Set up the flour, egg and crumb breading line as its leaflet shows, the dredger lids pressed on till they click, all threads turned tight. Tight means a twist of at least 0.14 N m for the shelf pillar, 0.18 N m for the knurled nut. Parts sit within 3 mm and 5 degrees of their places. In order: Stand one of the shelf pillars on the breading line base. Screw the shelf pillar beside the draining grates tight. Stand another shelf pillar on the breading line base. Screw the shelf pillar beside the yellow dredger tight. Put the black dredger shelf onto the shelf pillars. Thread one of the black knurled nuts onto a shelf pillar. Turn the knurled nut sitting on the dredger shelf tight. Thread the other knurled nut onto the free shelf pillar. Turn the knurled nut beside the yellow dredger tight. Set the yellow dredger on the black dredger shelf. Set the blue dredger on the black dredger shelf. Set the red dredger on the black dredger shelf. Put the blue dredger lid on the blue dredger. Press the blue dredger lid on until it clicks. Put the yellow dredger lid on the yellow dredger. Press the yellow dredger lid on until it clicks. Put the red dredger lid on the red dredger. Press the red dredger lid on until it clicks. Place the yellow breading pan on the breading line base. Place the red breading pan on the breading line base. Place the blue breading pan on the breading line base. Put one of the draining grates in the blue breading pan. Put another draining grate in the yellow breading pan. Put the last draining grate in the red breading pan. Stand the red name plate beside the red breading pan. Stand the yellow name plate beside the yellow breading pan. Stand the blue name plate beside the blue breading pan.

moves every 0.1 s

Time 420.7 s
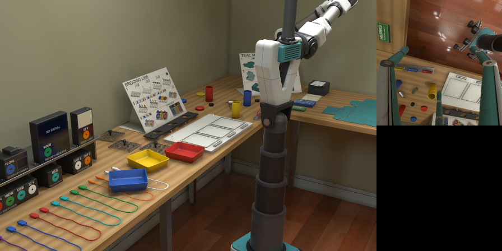C520 R626676881500600500429500430175t500404700i583548700m417548700e689553843

R500499498
hold
R500498498
Re502505497
Re502506496
Re503509494
Re503509493
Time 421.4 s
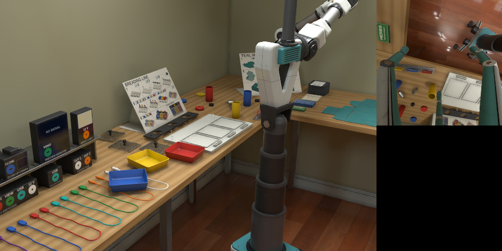C520 R626676881500600500429500430175t500404700i583548700m417548700e689554842

R499498499e503511492
Re503512490
Re503514489
Re504515488
Re504517488
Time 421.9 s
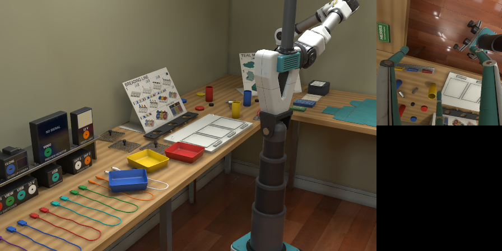C520 R626676881500600500429500430175t500404700i583548700m417548700e690558838

R500498498e504518487
Re503519487
Re503519487
Re503519488
Re502519488
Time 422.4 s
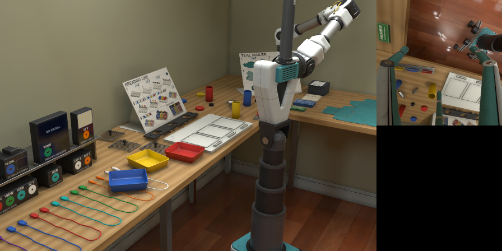C520 R626676881500600500429500430175t500404700i583548700m417548700e690564832

Re502520488
Re502521488
Re501522489
Re501522489
Re500521489
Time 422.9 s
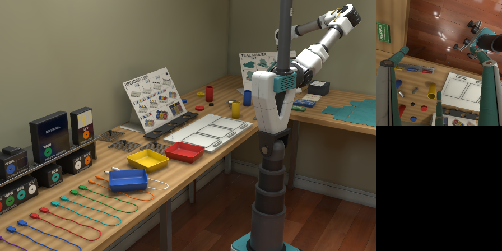C520 R626676881500600500429500430175t500404700i583548700m417548700e690572827

Re500520491
Re500517492
Re500515494
R500500498e500513496
Re500511497
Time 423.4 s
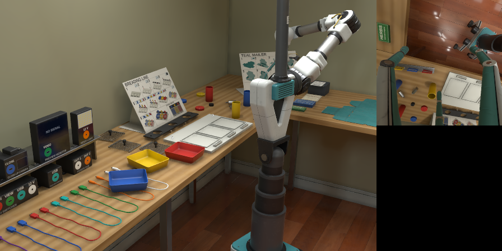C520 R626676881500600500429500430175t500404700i583548700m417548700e690578823

hold
hold
hold
hold
B500498502
B500490510
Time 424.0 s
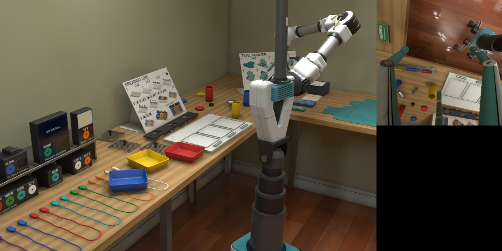C520 R626676881500600500429500430175t500404700i583548700m417548700e689579822

B501477523
B502463536
B503452546
B503446552
B503447552
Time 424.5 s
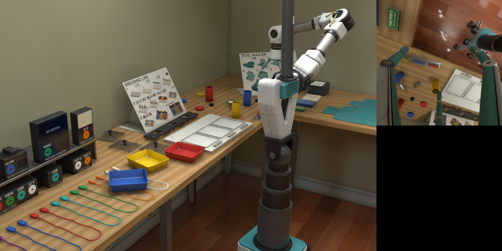C520 R621676895500600500437500422175t500404700i583548700m417548700e691580849

B502454546
B502465536
B502479523
hold
hold
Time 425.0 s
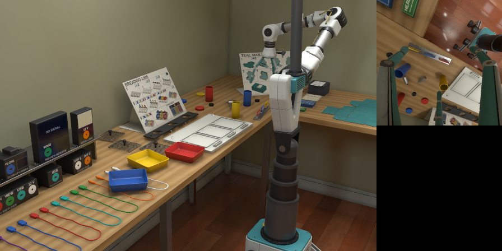C520 R614677914500600499448499415175t500404700i583548700m417548700e689579870

hold
hold
hold
hold
hold
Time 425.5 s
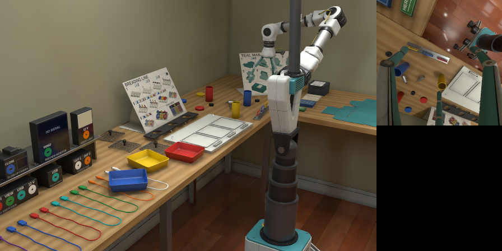C520 R613676912500600500448500415175t500404700i583548700m417548700e689579870

hold
hold
hold
R492503509500505500500t500501500i499500500m501500500e498514518 B500500500
R483509523500511500500t500507500i494497500m506497500e488518531
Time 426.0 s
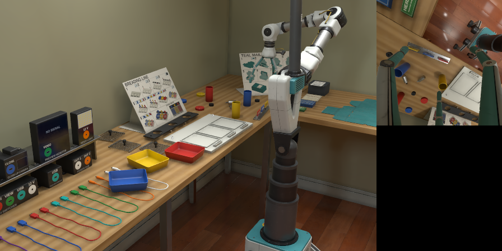C520 R613676912500600500448500415175t500404700i583548700m417548700e689580871

R471517541500519500500t500512500i490494500m510494500e472518544
R463523553500524500500t500511500i490494500m510494500
R458526559501527500500t500511500i491494500m509494500
R455527562501529500500t500511500i491494500m509494500
R454527564501530500500t500511500i491495500m509495500
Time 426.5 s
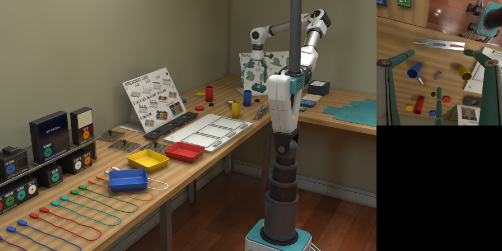C520 R600685931501600499425500433147t500421700i569540700m431540700e671585890

R454527565502531501500t500511500i490495500m510495500
R454528565502531501500t500511500i490495500m510495500
R454527565502530501500t500511500i490494500m510495500
R456528562502528501500t500511500i490494500m510494500
R459528556502525501500t500511500i490494500m510494500
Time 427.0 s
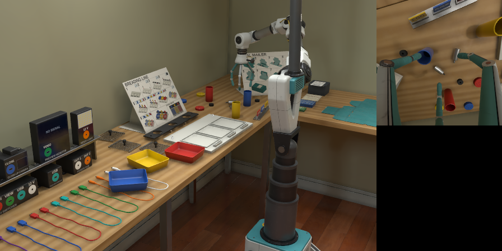C520 R579698962501600499403501476107t500441700i552530700m448530700e640594903

R471530539502518501500t500511500i490494500m510494500
R483528521502511501500t500512500i490494500m510494500
R493519507t500512500i490494500m510494500
R498508501t500512500i490494500m510494500
Rt500512500i489494500m510494500
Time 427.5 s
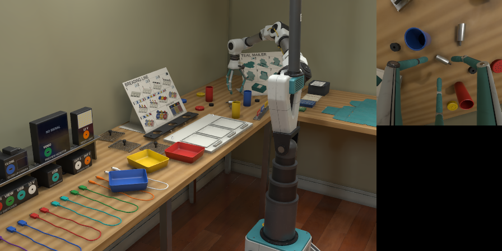C520 R572708973501600500400501493073t500458700i538522700m462522700e627604908

Rt500505500i490494500m510494500
Rt500509498i489494498m511494498
Rt500503500i498499500m502499500
Rt500504499i496498499m504497499
Rt500513497i483490495m517490495
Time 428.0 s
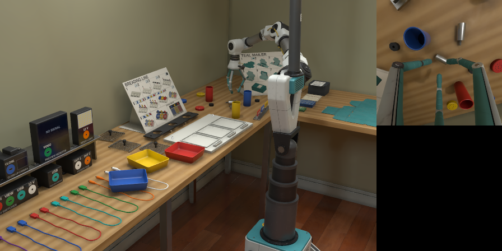C520 R571709973500600500400500493046t500470699i525514699m475515699e627604908

Rt500500501i501500500m500500501
Rt500496502i506503502m495503502
hold
Rt500498500
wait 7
R501497497
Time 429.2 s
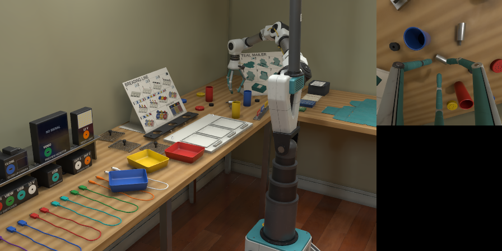C520 R571709973500600500400500493046t500471700i525514700m475514700e627604908

R501497496
hold
hold
hold
R500509498500495500500
R499519497500491501500
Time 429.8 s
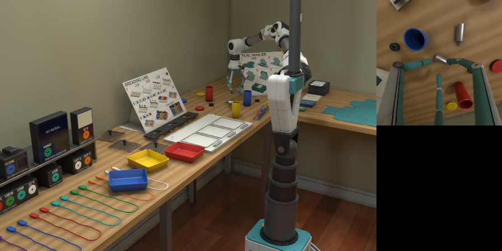C520 R571709972500600500400500492046t500471700i525514700m475514700e628604908

R499527497500491501500
R499529497500493501500
R500529497
R501528497
R501525498500500500500
